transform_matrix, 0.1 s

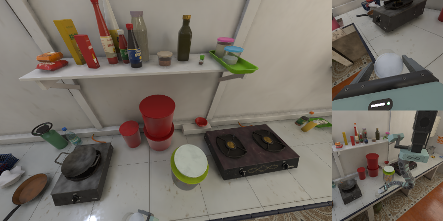R 420 32 125, 73 29 -62, 37 -93 0, 97. Base. Camera 273 -64 1042, 47 -56 -68, -77 -64 0
matrix: 0.573 0.369 0.732 0.420 0.227 -0.929 0.291 0.032 0.787 0.000 -0.616 0.125; gripper: 0.097
base: 0.000 0.000 0.000

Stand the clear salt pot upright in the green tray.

matrix: 0.582 0.328 0.744 0.403 0.202 -0.945 0.258 0.036 0.787 0.000 -0.616 0.123; gripper: 0.089
